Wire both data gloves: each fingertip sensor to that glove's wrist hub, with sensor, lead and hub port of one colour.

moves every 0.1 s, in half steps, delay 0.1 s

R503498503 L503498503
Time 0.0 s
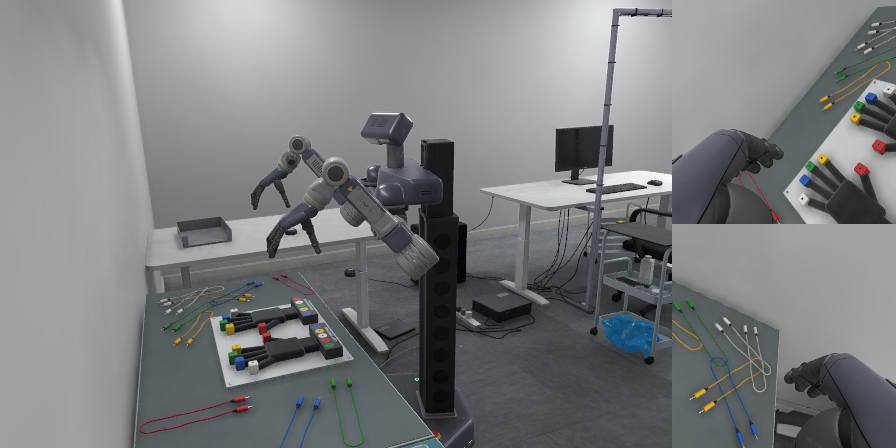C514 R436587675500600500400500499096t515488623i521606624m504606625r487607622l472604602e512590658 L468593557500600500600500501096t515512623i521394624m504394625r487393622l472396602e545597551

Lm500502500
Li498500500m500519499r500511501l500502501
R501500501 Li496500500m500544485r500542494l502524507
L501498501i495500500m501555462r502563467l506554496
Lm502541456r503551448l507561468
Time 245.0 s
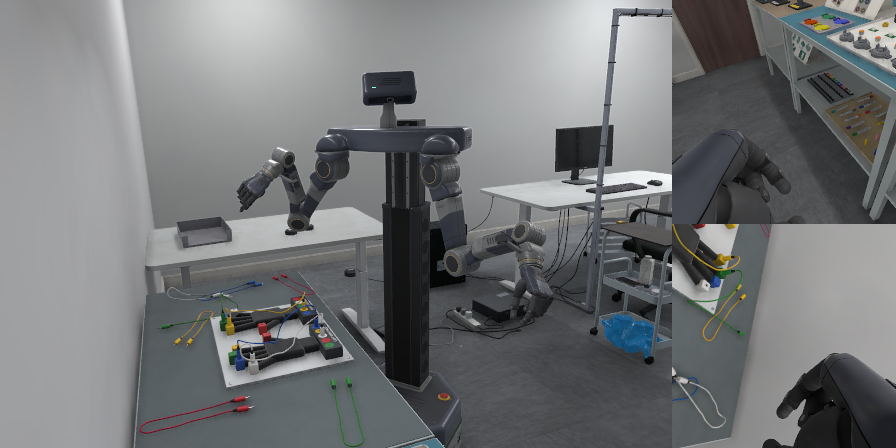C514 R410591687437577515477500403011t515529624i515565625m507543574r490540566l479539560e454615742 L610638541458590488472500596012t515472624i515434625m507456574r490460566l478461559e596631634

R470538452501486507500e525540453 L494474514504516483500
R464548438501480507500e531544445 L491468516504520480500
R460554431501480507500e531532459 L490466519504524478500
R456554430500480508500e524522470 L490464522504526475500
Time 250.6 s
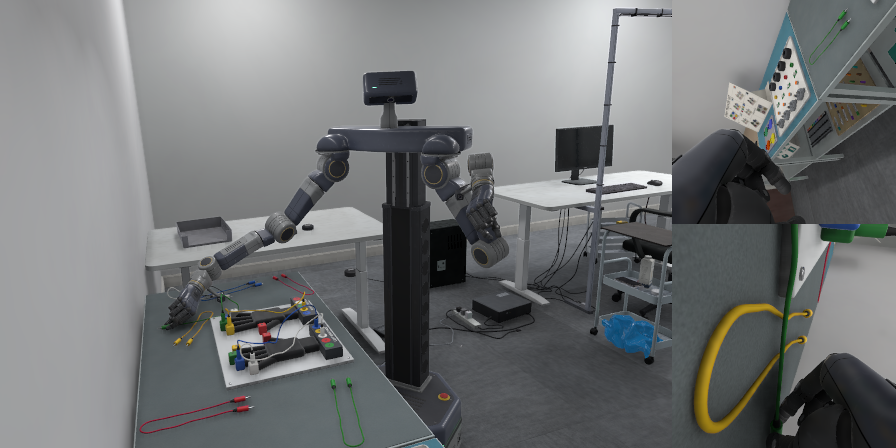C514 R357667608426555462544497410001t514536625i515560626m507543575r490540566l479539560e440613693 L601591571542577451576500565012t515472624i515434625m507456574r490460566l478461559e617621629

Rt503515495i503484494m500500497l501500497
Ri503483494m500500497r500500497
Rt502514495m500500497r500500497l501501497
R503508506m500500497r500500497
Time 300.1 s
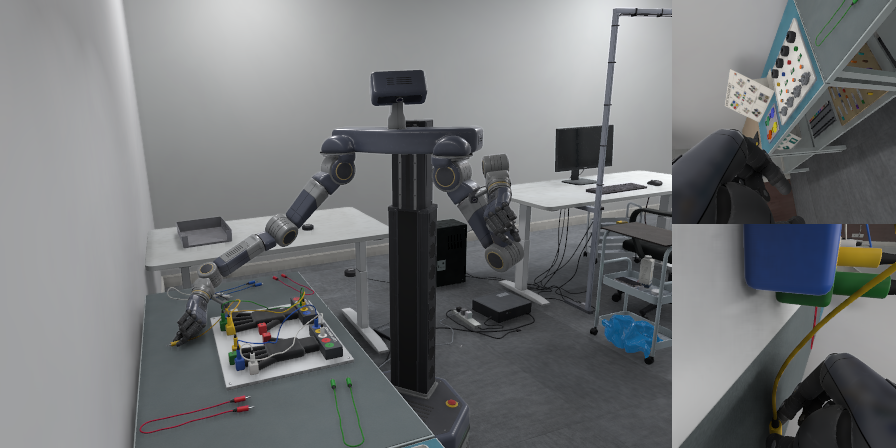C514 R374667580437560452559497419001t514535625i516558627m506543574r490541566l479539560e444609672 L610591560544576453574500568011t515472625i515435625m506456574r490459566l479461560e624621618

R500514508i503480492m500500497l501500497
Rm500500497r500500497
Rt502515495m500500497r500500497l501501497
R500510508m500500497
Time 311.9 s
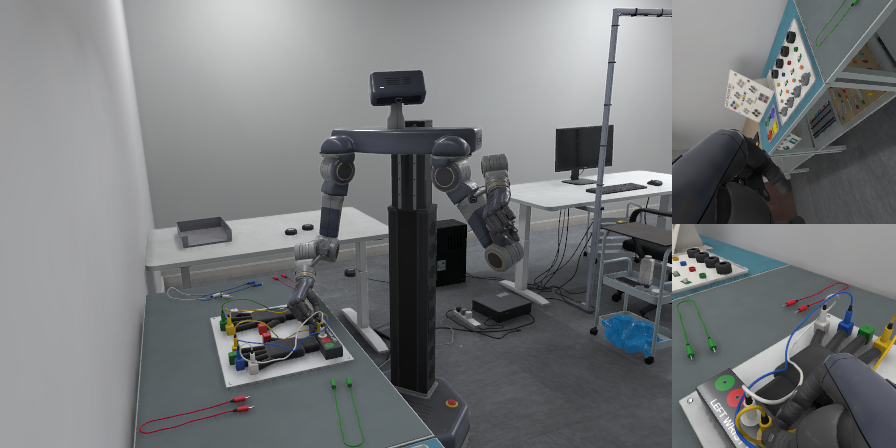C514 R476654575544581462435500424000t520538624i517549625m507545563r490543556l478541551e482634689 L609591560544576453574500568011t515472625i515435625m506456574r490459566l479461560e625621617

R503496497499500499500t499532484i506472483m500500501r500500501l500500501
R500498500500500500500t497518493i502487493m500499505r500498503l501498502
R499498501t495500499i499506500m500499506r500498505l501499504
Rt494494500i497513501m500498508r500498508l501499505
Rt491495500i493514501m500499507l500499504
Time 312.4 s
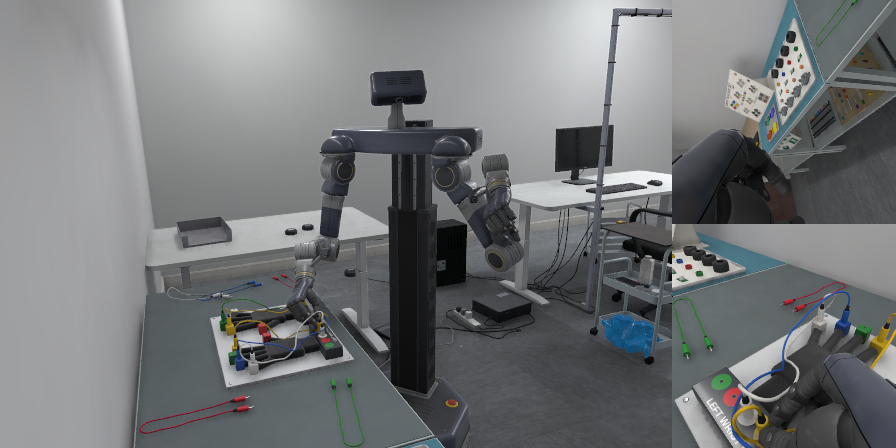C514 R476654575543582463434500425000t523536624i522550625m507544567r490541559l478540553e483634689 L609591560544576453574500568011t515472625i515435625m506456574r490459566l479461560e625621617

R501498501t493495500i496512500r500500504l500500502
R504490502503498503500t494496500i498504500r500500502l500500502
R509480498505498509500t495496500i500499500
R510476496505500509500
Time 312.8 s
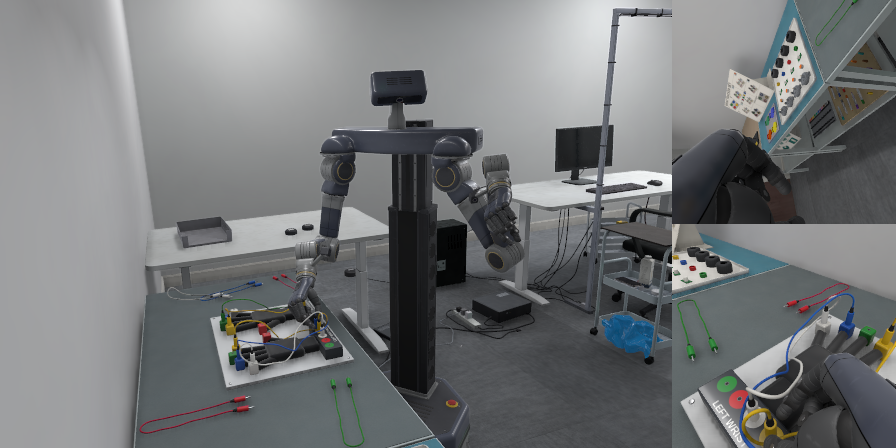C514 R477653574543583464435500424007t514532624i515564625m507543574r490540565l478540557e482633688 L610591559544577453574500568011t515472625i515435625m506456574r490459566l479461560e625621618

R509480498505500506500l501500501
R506490500t501499500
R503498500
R501500501t503500500
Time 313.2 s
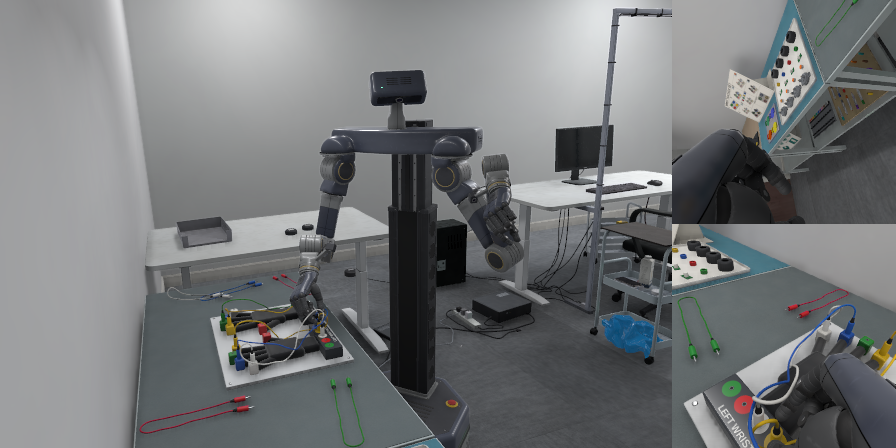C514 R479649574539586467436500424008t511530624i516562625m507543574r490540566l479540559e478632685 L609591559544576453574500568011t515472625i515435625m506456574r490459566l479461560e625621618

R500500503
Rt503500501
Rt502500501
Rt501503500i500496500
R499500501t501506500i501495500
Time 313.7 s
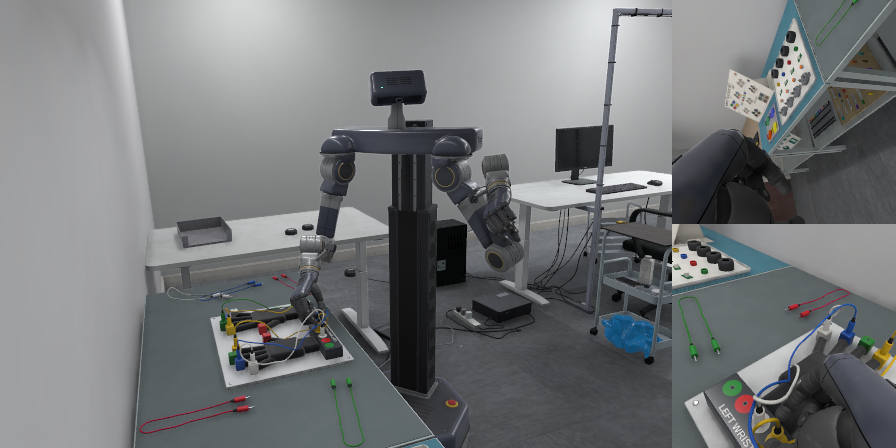C514 R479649574539586467436500423007t514530625i516562625m507543574r490540566l479540559e478632685 L609591560544576453574500568011t515472625i515435625m506456574r490459566l479461560e625621618

Ri501495500
Rt500505500i500495500
Rt500505500i500495500
Rt500505500
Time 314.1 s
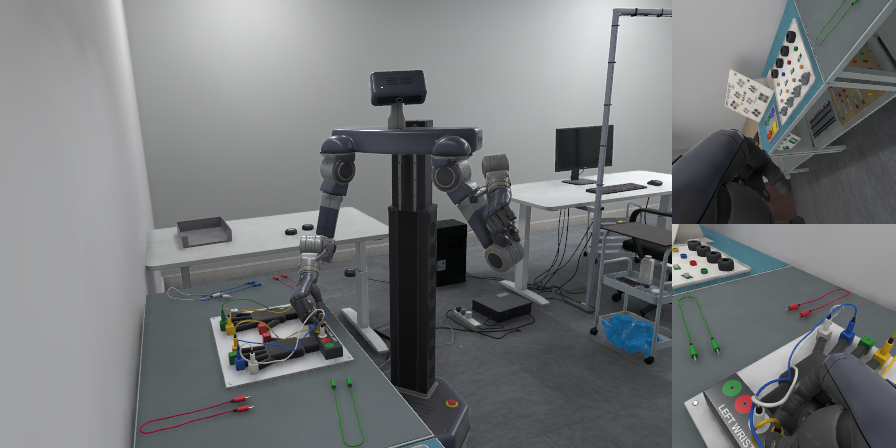C514 R479649573539586467436500423000t515536625i516557626m507543574r490540566l479540559e478632685 L609591560544576453574500568011t515472625i515435625m506456574r490459566l479461560e625621618

Rt500506498i501493498
R500504503t501514495i503485495m500500498r500500498l500500498
R500508503t502521492i504478491m500500497r500500497
R498512504503500500500t502524490i504476489m500500497l500500497
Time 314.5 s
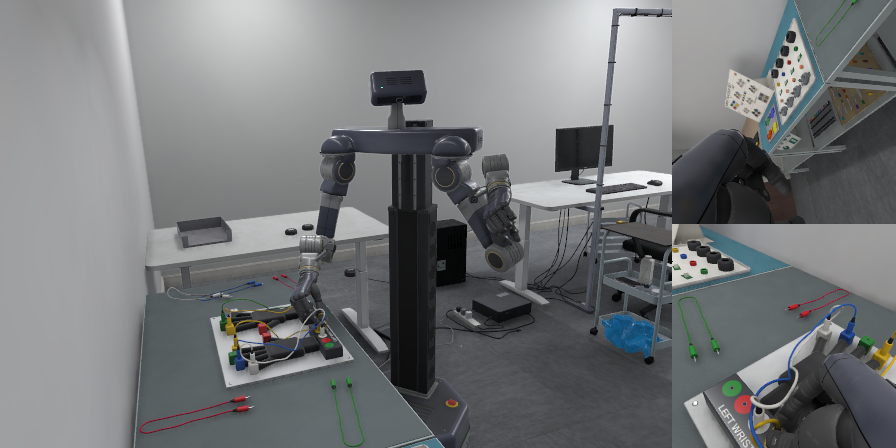C514 R479649573539586467436500424000t515538625i516555626m507543573r490540566l479540559e478632685 L609591560544576453574500568011t515472625i515435625m506456574r490459566l479461560e625621618

R498516504t502525490i504475489m500500497r500500497
R498522504m500500497r500500497l501501498
R500526506504500499500t502524490m500500497r500500497l501501498
R500526506m500500497r500500497l500501498
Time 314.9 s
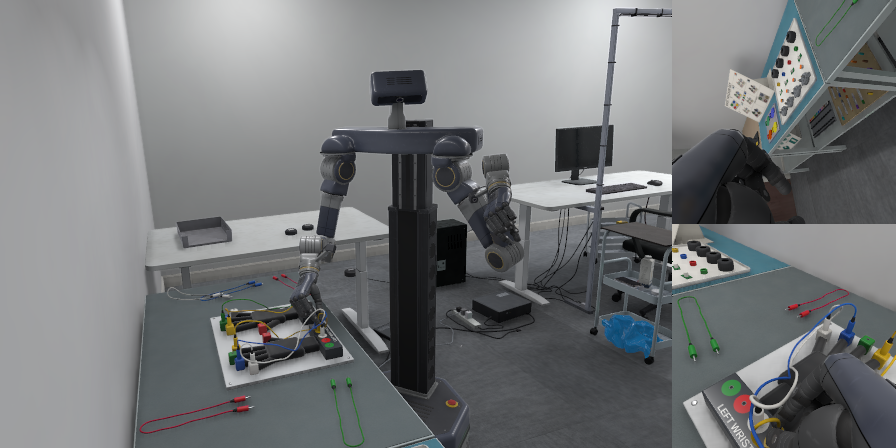C514 R478650573539586466436499423000t516539625i516554626m507543569r490540562l479540555e479632686 L610591560544576453574500568011t515472625i515435625m506456574r490459566l479461560e625621618

hold
Rm500500497r500501497l500500498
R501524504
Rm500501497l500501498
hold
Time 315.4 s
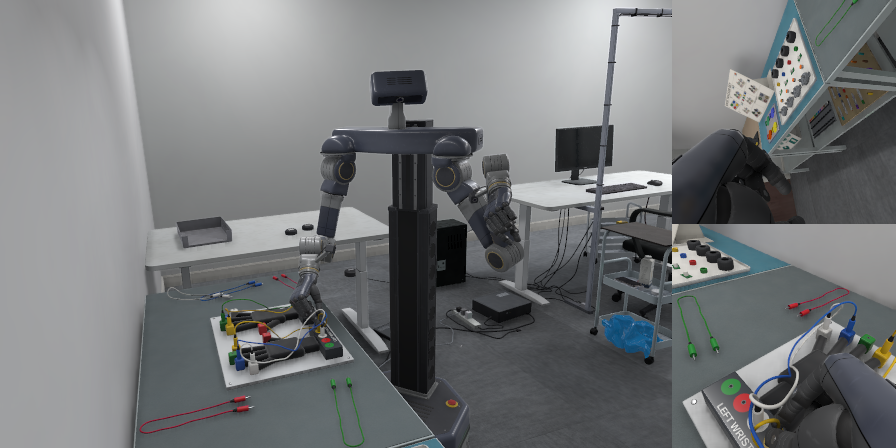C514 R478650573539586466436500423000t517538625i516553626m507543565r490541558l479541552e479632686 L610591560544577453574500568011t515472625i515435625m506456574r490459566l479461560e624621618

Rr500501499
hold
R500522506
R501514504503500500500m500501499r499501499
R500506503
R500500503
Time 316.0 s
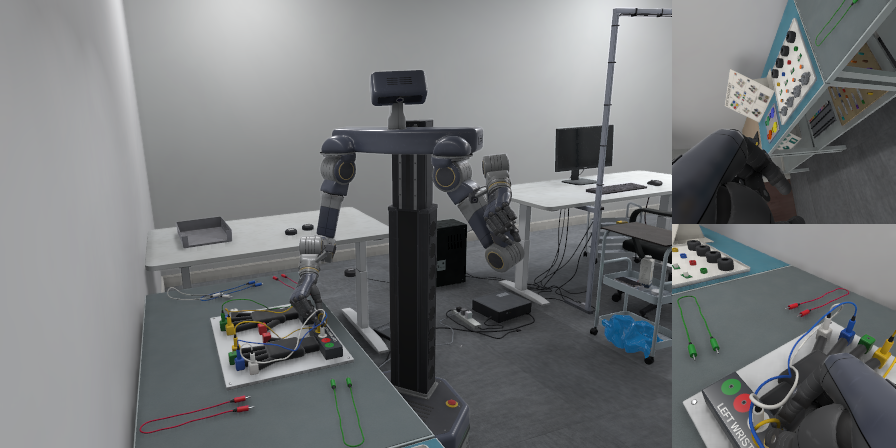C514 R478650573539586467436500424000t516538625i516553626m507545563r490542556l478542551e479632686 L610591560544576453574500568011t515472625i515435625m506456574r490459566l479461560e625621618

R500496503500500500500
R500496503
hold
R498496504
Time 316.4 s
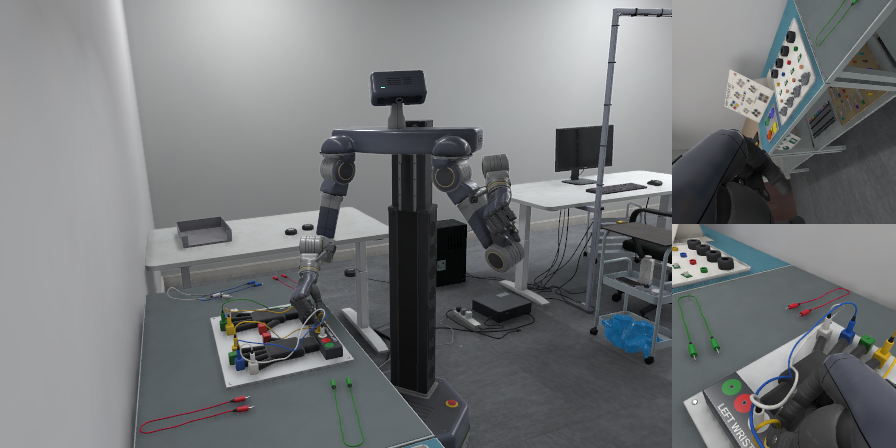C514 R479650573539586467436500423000t515538625i516553626m507545562r490542556l478542551e479633685 L609591559544577453574500568011t515472625i515435625m506456574r490459566l479461560e625621617

hold
Rr500501500
Rt502516494i503484493m500499503r500500501l500499501
Rt501501498i500500498m500499506r500498506l501499502
Rt501491500i499511500m500499509r500498505l501498507
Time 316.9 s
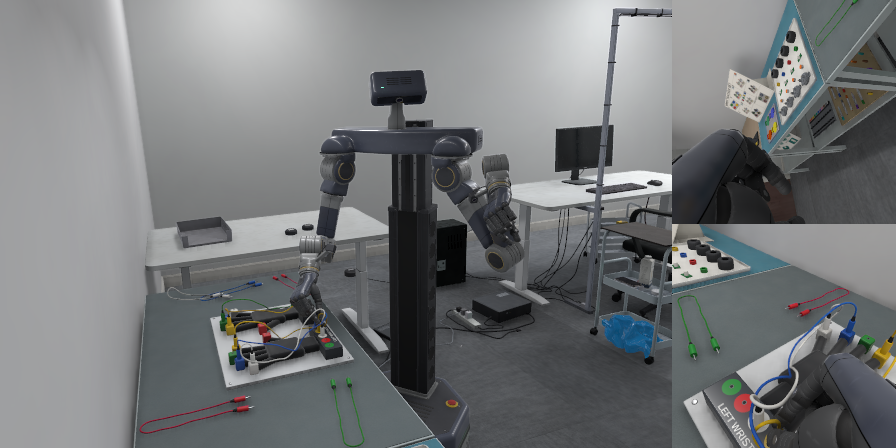C514 R478650574539586467436500423000t515538625i516554626m507545563r490543556l478542551e479632686 L609591559544576453574500568011t515472625i515435625m506456574r490459566l479461560e625621617

Rt501490500i499512499m500499508r500499508
R500498503t500490500i499512500
Rt499496500i499505500l500499502
Rt500499500i500501500m499500502
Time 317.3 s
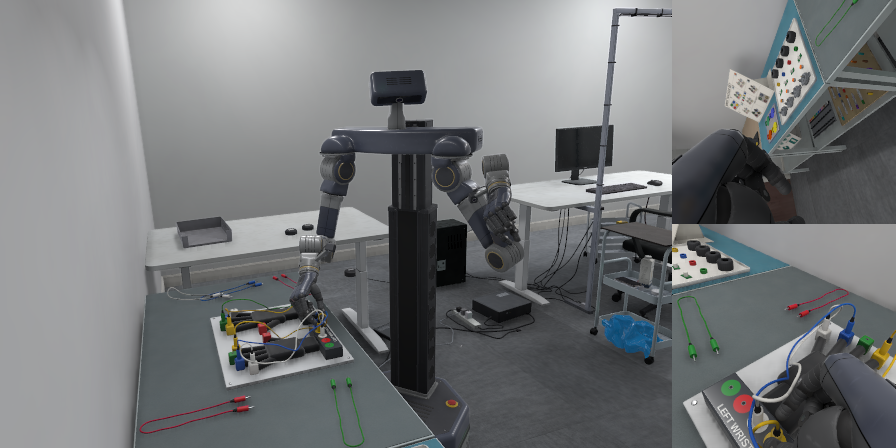C514 R478649574539586467436500424010t515529624i515565625m507543573r490540565l479540558e479632686 L609591560544576453574500568011t515472625i515435625m506456574r490459566l479461560e625621618

R500498503i500499500l500500501
R495488507
R488476511
R481460515503498503500
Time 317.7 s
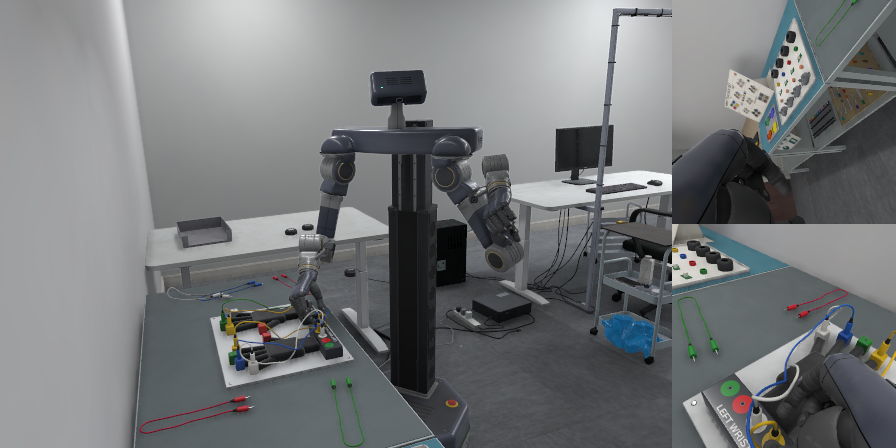C514 R478649574539586467436500423011t515528624i515566625m506543574r490541566l478539559e479632686 L609591559544576453574500568011t515472625i515435625m506456574r490459566l479461560e625621618

R476454519505494506500
R479464513507490510500e465488485
R487480506508490512500e464486484
R493492504505494506500
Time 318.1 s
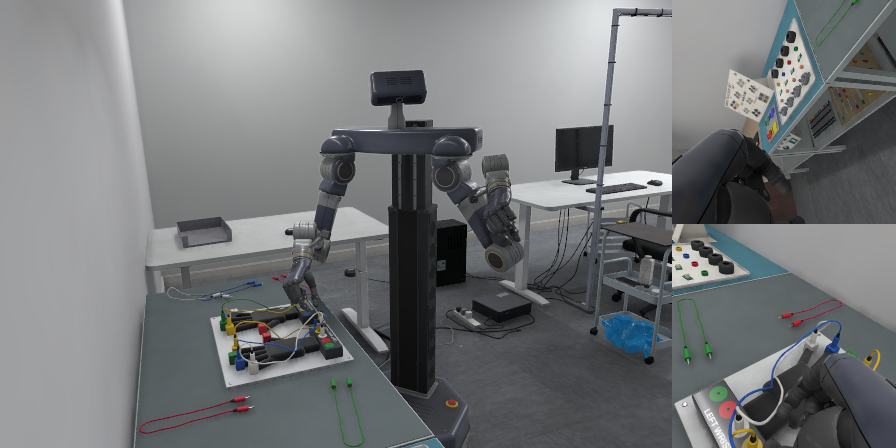C514 R473640577536589472440499420011t515528624i515566625m506543575r490541566l478539559e474631683 L609591560544576453574500568011t515472625i515435625m506456574r490459566l479461560e625621618

hold
hold
hold
B500500498
R499498501 B500502493
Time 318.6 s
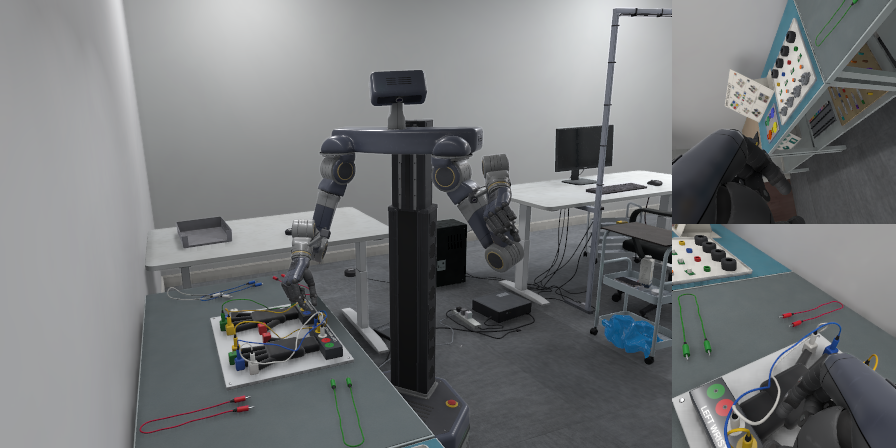C514 R473640577535590474441500419011t515528624i515566625m506543575r490541566l478539559e471630682 L609591560544576453574500568011t515472625i515435625m506456574r490459566l479461560e625621618

B500505486
B500507479
B500509472
B501511465
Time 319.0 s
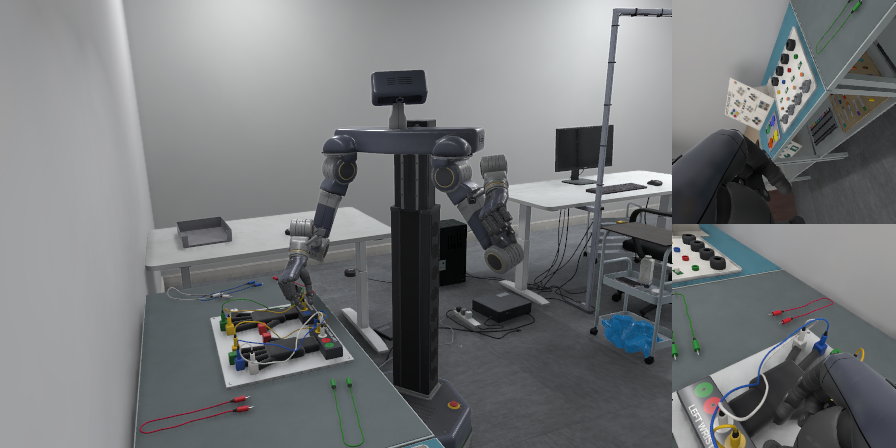C514 R469639580534590473437500422011t515528624i515566625m506543575r490541566l478539559e473630684 L605591556541576451577500564011t515472625i515435625m506456574r490459566l479461560e623621614

B501514458
B501516451
B501517446
B502519441
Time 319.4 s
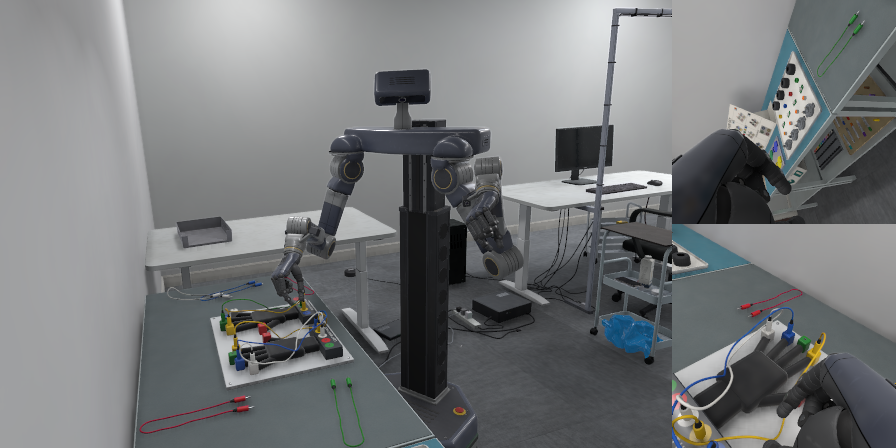C514 R461639589529590468427500432011t515528624i515566625m506543575r490541566l478539559e478630691 L592591546534576445585500553011t515472625i515435625m506456574r490459566l479461560e619621602

B502521436
B502522431
B502522428
B502524425
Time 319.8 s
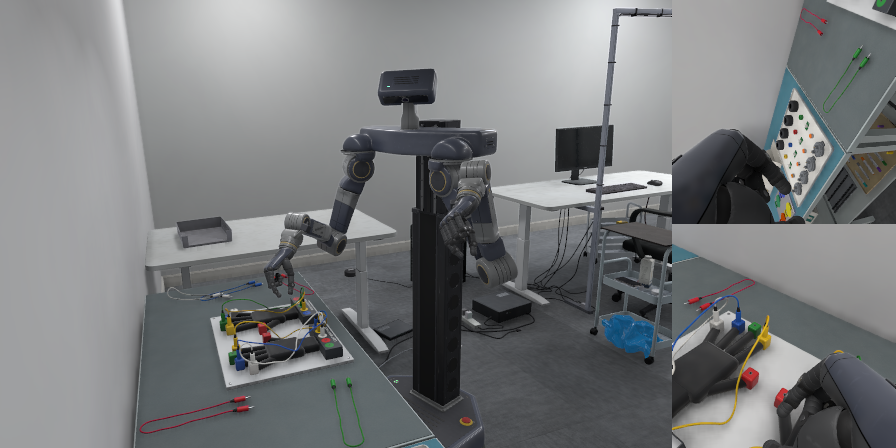C514 R451639604522590463415500448011t515528624i515566625m506543575r490541566l478539559e488630700 L571591535522577440594500534011t515472625i515435625m506456574r490459566l479461560e608621585

B502525422
B502526419
B502526418
B503526418
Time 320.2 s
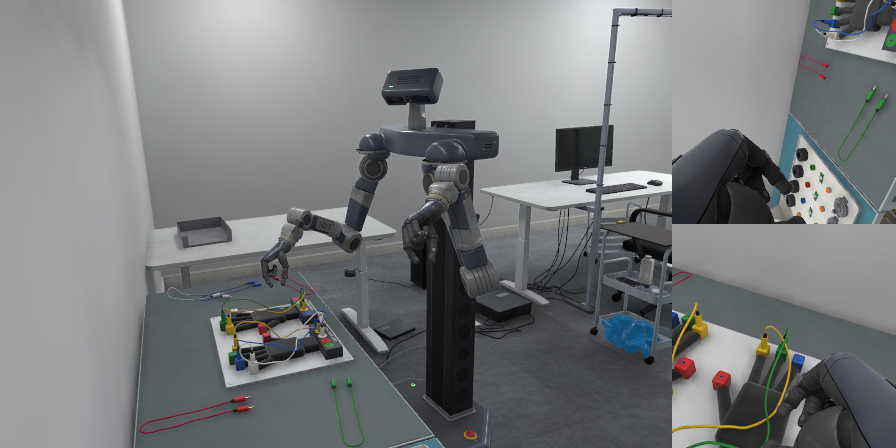C514 R444639621514590459406500467011t515528624i515566625m506543575r490541566l478539559e502630708 L546591529509576436599500514011t515472625i515435625m506456574r490459566l479461560e592621568

B503526419
B503526419
B502525420
B502524422
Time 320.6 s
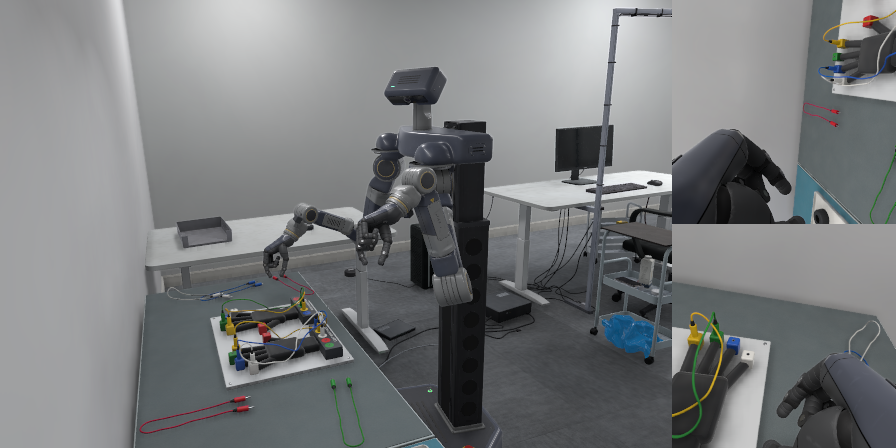C514 R440639646502590457400500495011t515528624i515566625m506543575r490541566l478539559e519630712 L513591528491577436599500485011t515472625i515435625m506456574r490459566l479461560e570621554

B502524425
B502523428
B502522432
B502520437
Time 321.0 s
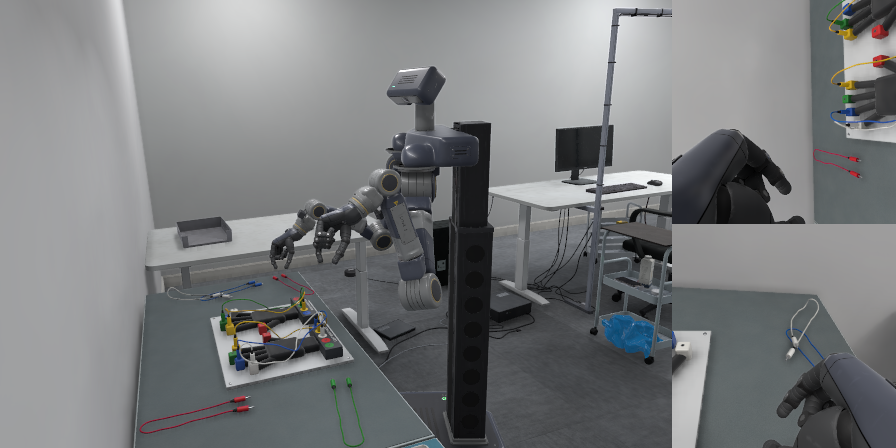C514 R443639666492590457402500518011t515528624i515566625m506543575r490541566l478539559e535630713 L486591535477577440593500463011t515472625i515435625m506456574r490459566l479461560e548621547

B501518442
B501517447
B501515452
B501513459
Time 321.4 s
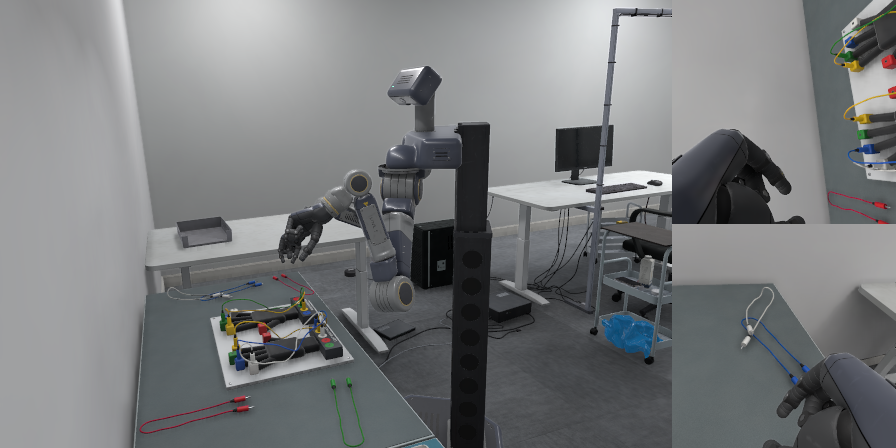C514 R448639680485590459406500535011t515528624i515566625m506543575r490541566l478539559e547630710 L468591544466576445585500447011t515472625i515435625m506456574r490459566l479461560e530621545

B500511466
B500509473
B500506479
B501504487
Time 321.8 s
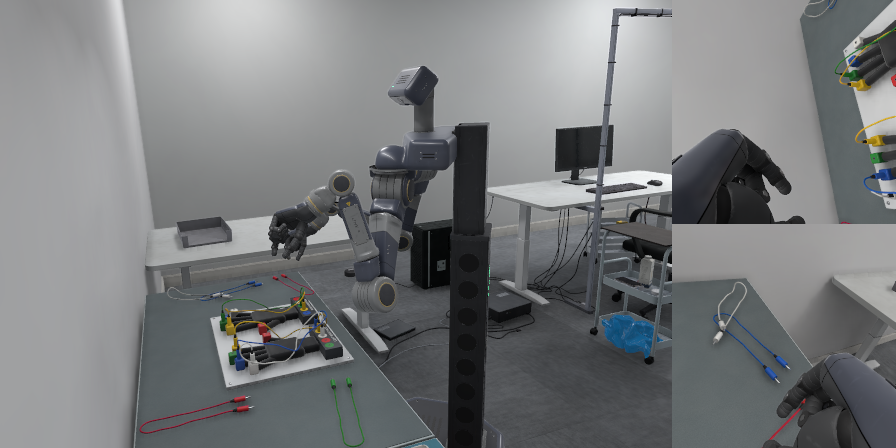C514 R451639688481590461410500544011t515528624i515566625m506543575r490541566l478539559e554630708 L459591550462577448580500440011t515472625i515435625m506456574r490459566l479461560e519621545

B500502494
hold
hold
hold
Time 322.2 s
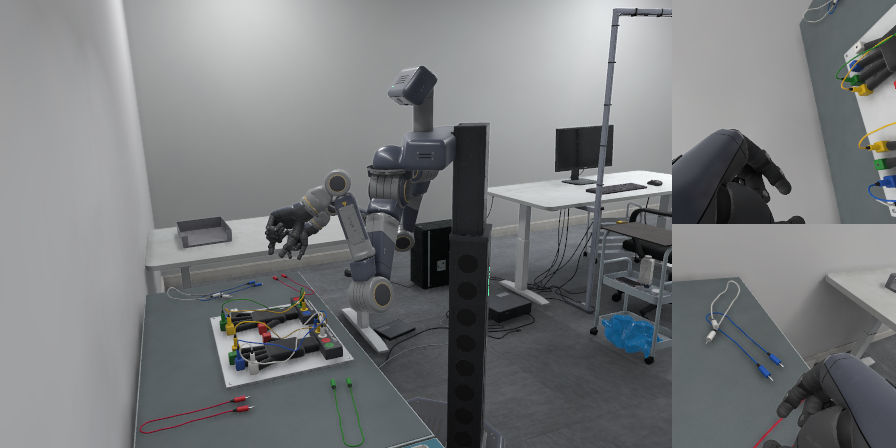C514 R453639690480590462411500546011t515528624i515566625m506543575r490541566l478539559e556630707 L456591552460576449578500438011t515472625i515435625m506456574r490459566l479461560e516621546

hold
hold
R500500503506496497500
R498500504512490495500
R496500504517484492500
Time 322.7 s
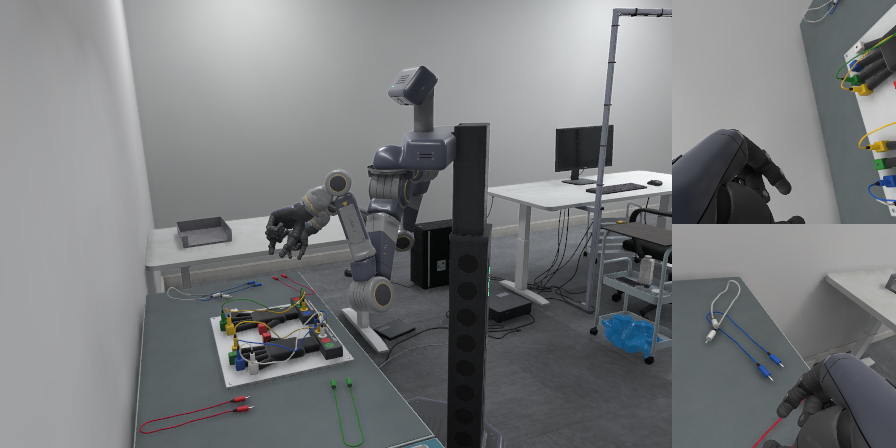C514 R453639690480590462411500545011t515528624i515566625m506543575r490541566l478539559e555629708 L456591552460576449578500438011t515472625i515435625m506456574r490459566l479461560e516621546

R494502505523480490500
R493504507526480490500
R493504507527478492500
R494504508529478493500
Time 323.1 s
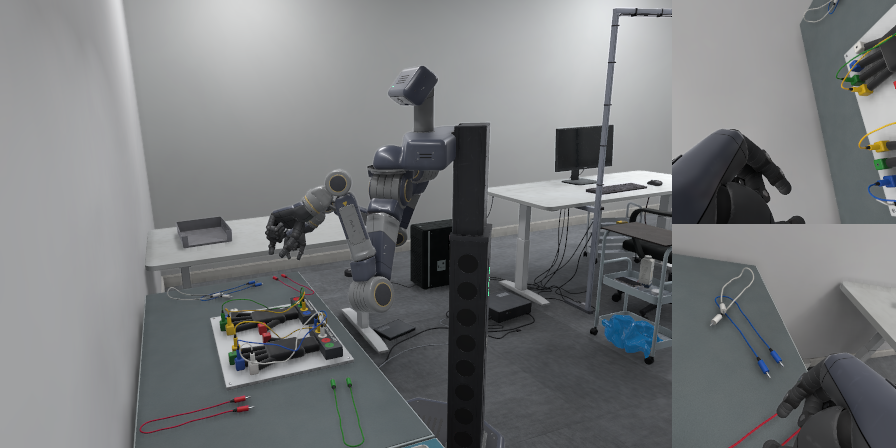C514 R451640691491596474406500534011t515528624i515566625m506543575r490541566l478539559e549626713 L456591552460576449578500438011t515472625i515435625m506456574r490459566l479461560e516621546

R494504508529478493500
R494504508530478495500
R494504508530478497500
R494506508530478497500
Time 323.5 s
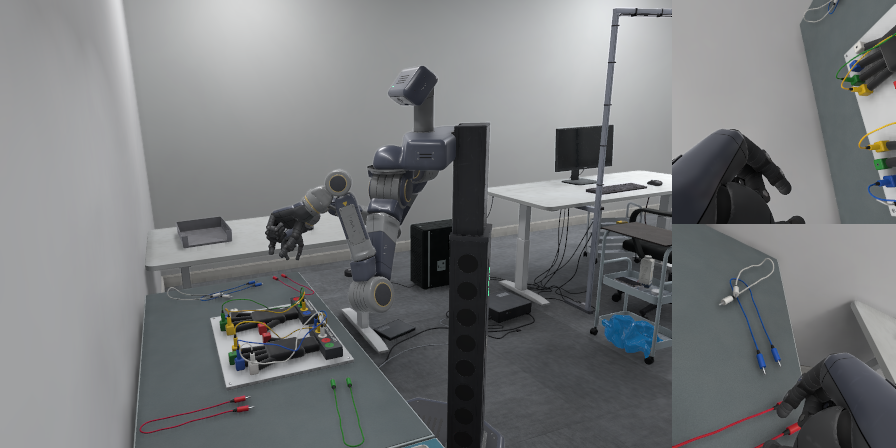C514 R450642694500600498401500515011t515528624i515566625m506543575r490541566l478539559e543621717 L456591552460576449578500438011t515472625i515435625m506456574r490459566l479461560e516621546

R494506508528478499500e488484516
R497506508530478500500
R497506508530478500500
R497508508530478503500
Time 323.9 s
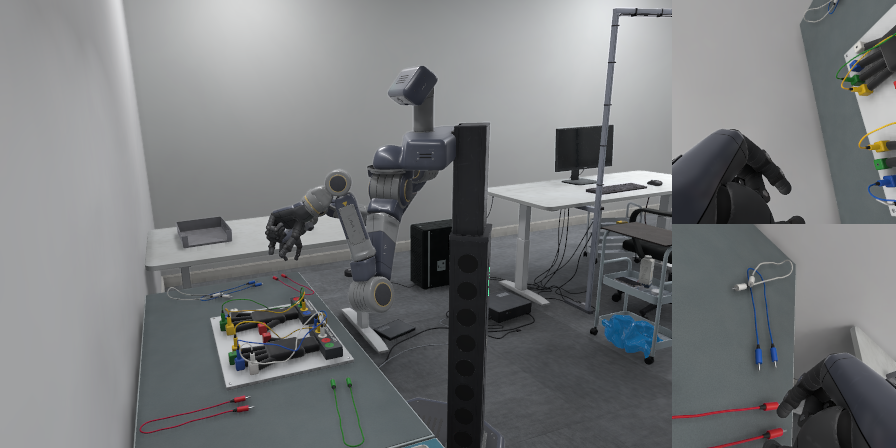C514 R448643697499598521400500498011t515528624i515566625m506543575r490541566l478539559e541618720 L456591552460576449578500438011t515472625i515435625m506456574r490459566l479461560e516621546

R495508510528478504500
R498510510528478504500
R497510511529478506500
R498512510528478507500
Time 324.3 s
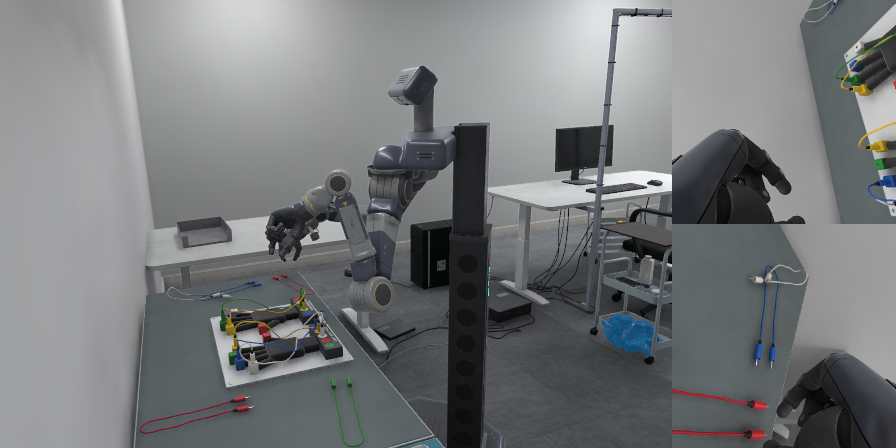C514 R446645699492590542402500481011t515528624i515566625m506543575r490541566l478539559e541618721 L456591552460576449578500438011t515472625i515435625m506456574r490459566l479461560e516621546

R498512510528478510500
R498514510526476511500
R498516513526476511500e525504513
R499518514528478513500e526504511
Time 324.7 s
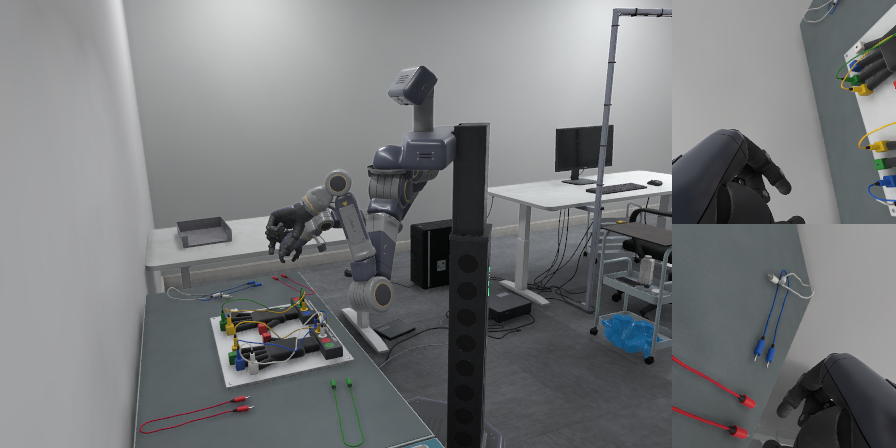C514 R445647702480580556406500466011t515528624i515566625m506543575r490541566l478539559e546619723 L456591552460576449578500438011t515472625i515435625m506456574r490459566l479461560e516621546

R498520515526480514500
R495526515523480514500
R495532515521482511500
R496536514514486509500
